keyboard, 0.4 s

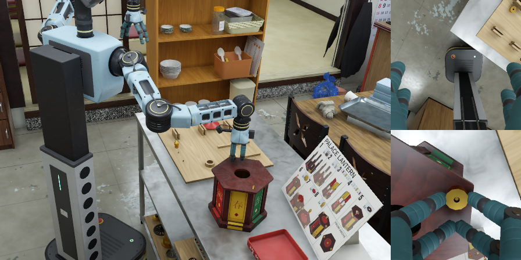R 204 916 1337, 1 100 1, 15 -1 99, 20, tips 19 -17 130, 19 19 131, -19 6 127, -19 -7 127. L -267 684 1991, 0 100 0, 82 0 -57, 112, tips 19 66 131, 19 -66 131, -19 -66 131, -19 66 131. Base. Camera 1126, 2 52 86, 100 -5 0

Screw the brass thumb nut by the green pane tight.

R> a8 s9 e35 x15
